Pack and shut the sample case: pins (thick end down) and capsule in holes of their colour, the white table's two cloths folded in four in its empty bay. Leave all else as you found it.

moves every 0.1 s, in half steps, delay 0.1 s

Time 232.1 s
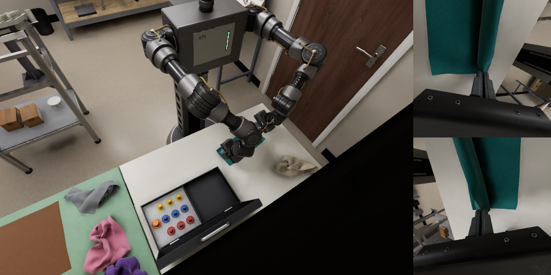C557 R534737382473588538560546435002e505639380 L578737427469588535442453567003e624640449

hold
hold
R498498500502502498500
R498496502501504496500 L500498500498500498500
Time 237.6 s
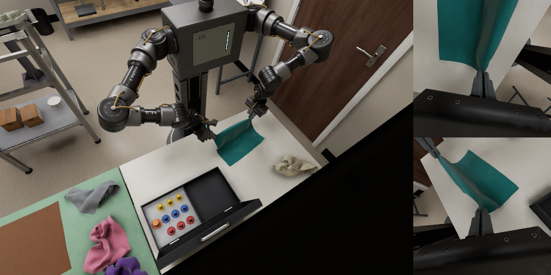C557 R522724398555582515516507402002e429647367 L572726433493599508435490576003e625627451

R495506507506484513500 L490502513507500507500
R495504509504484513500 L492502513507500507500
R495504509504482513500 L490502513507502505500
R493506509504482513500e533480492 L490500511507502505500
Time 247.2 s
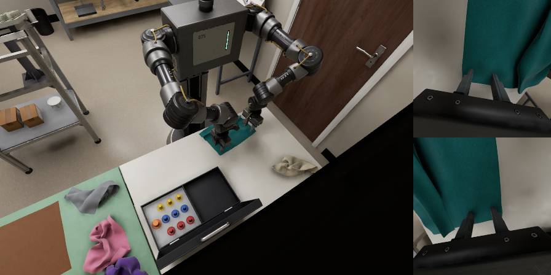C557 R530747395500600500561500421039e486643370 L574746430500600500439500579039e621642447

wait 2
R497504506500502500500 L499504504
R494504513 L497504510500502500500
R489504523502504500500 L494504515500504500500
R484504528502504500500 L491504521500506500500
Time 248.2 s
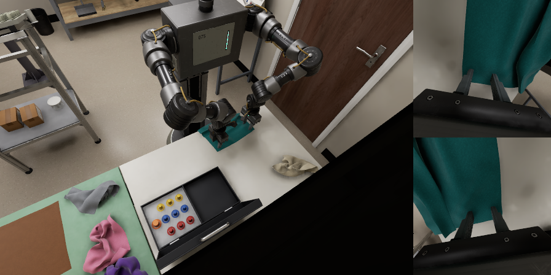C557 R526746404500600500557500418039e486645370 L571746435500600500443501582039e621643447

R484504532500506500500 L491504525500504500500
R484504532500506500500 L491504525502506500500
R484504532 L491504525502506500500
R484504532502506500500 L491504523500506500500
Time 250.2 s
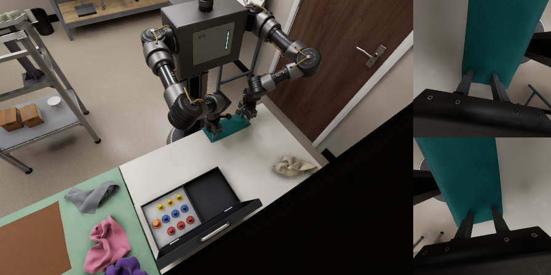C557 R521746412500600500550500413039e489647371 L570746440500600500451500587039e621644447

R524504453 L526504455
R524504453 L526504455
R526504453 L526504455
R526504455e496490497 L528504455
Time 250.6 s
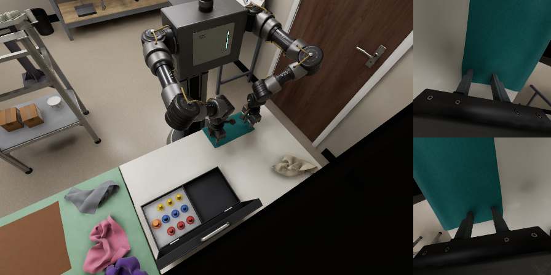C557 R526746404500600500550500413039e487645370 L575746432500600500451500587039e622642448

R526504455 L528504455
R526504453 L528504455
R526504455 L526504455
R524504455 L526504455
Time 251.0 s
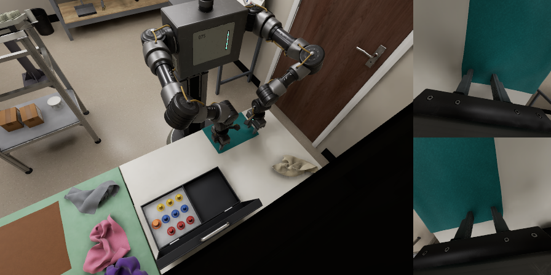C557 R531746396500600500550500413039e487644370 L579746424500600500451500587039e623642448

R524504455 L526504455
R526504455 L526504455
R526504455 L526504455
R526504453 L526504455e491496495
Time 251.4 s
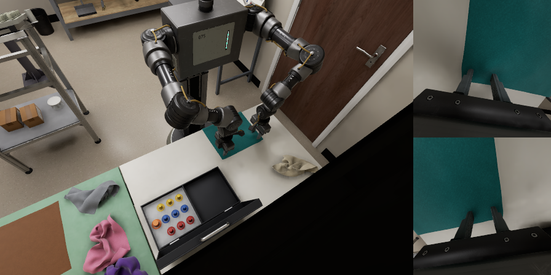C557 R536747387500600500550500413039e488644371 L585746415500600500451500587039e622641447

R526504453 L526504455e485496488
R524504455 L524504457
R522504459 L524504459
R519504466 L521504464
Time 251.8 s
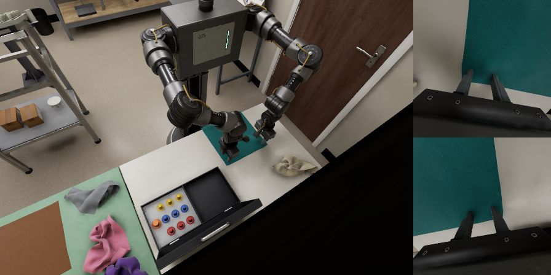C557 R541747378500600500550500413039e490644372 L589746406500600500451500587039e619641445

R516504474 L516504474
hold
R503504494 L503504494
hold
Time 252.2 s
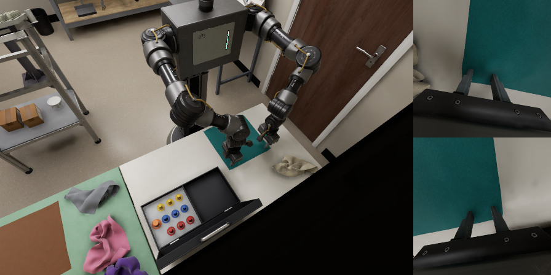C557 R543747375500600500550500413039e492644372 L591746403500600500451500587040e618641445

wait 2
R500496498 L500496500
R500486500500500500503 L500486500500500500503
R497478506 L497478506
R490474515500500500506e493474495 L492474515500500500506
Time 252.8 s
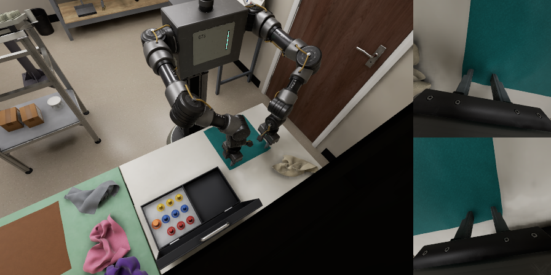C557 R543745375500600500550500413040e491642372 L591745403500600500451500587040e619639445

R482480526 L486480528
R475490535500500500504 L481490540500498500504
R472498543 L478498545
R470502546502500500506 L475500549500500500506e513496510
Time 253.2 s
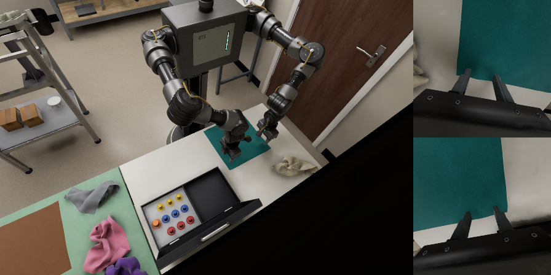C557 R538742382500600500550499413049e488639371 L588742410500600500450500587050e622638447

R465502554 L472502557e511494508
R464502556 L472502559
R467510550 L473512553
R475520535 L479520540
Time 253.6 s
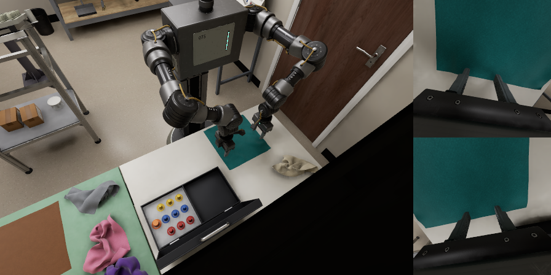C557 R532742391500600500550500413055e485641369 L583742420500600500450500587056e624638449

R485526520 L489528523
R495526507500500502503 L497524508500500500503
L500514500
R500506500500500500500
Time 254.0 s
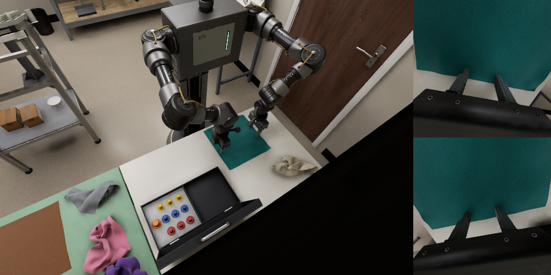C557 R530746394500600500550500413055e485644370 L581746424500600500450500587056e624641449

hold
hold
hold
hold
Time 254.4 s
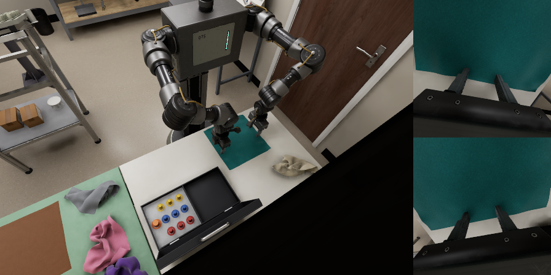C557 R530747395500600500550500413058e485644370 L581746424500600500450500587058e624641449

hold
R500504500500500500495 L500506500500500500494
hold
R500504500500500500494
hold
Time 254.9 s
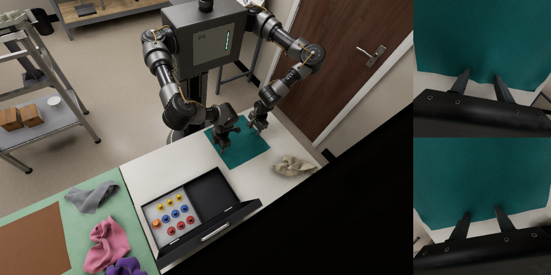C557 R530746395500600500550500413052e485644370 L581746424500600500450500587053e624642449

hold
hold
R500504500500500500495 L500504500500500500495
hold
hold
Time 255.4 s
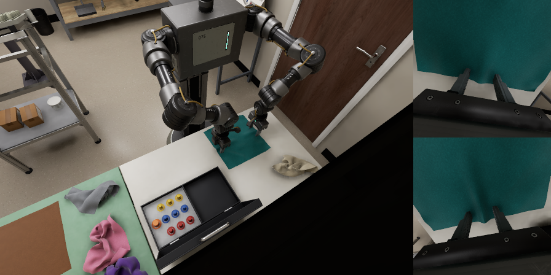C557 R530746395500600500550500413047e485644370 L581746424500600500450500587048e624642449

hold
R500504498500500500495 L502506498500500500495
hold
hold
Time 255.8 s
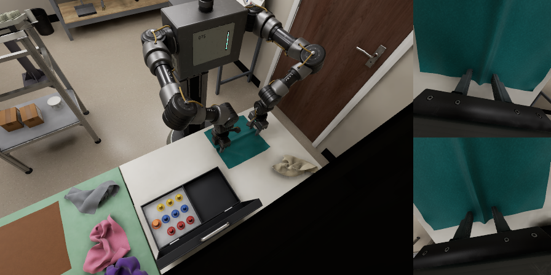C557 R530746395500600500550500413042e485644370 L581746424500600500450500587043e624642449

hold
R500504498500500500495 L502504498500500500495
hold
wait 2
R500504500500500500495 L500506500500500500495
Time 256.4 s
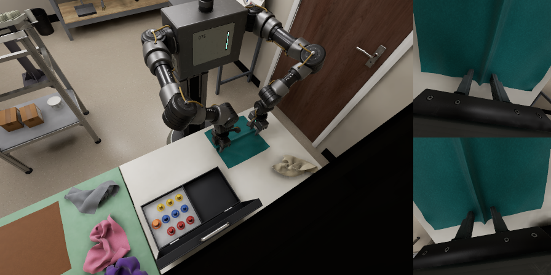C557 R530746395500600500550500413037e485644370 L581746424500600500450500587038e624642449

hold
hold
hold
R500504498500500500495 L500504500500500500495
hold
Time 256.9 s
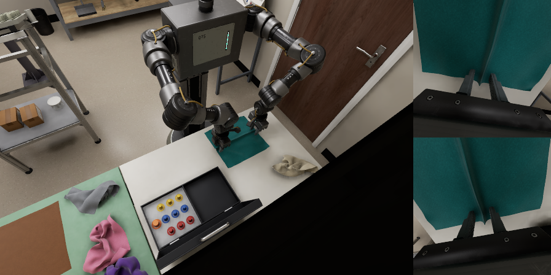C557 R530746395500600500550500413027e485644370 L581746424500600500450500587028e624642449

hold
hold
R500504500500500500495 L502506498500500500494
hold
hold
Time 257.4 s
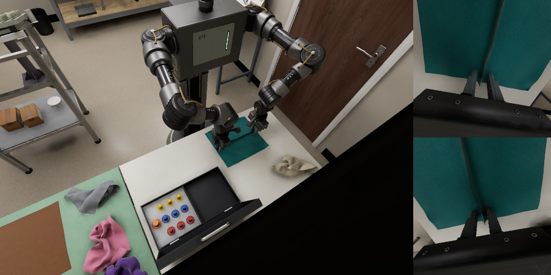C557 R530746395500600500550500413022e485644370 L581746424500600500450500587022e624642449

hold
R500504498500500500495 L502504500500500500495
hold
hold
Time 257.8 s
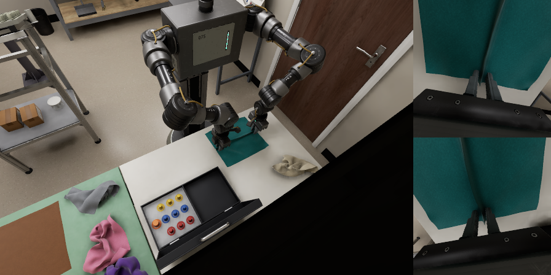C557 R530746395500600500550500413018e485644370 L581746424500600500450500587017e624642449

hold
R500504500500500500495 L500506500500500500495
hold
hold
hold
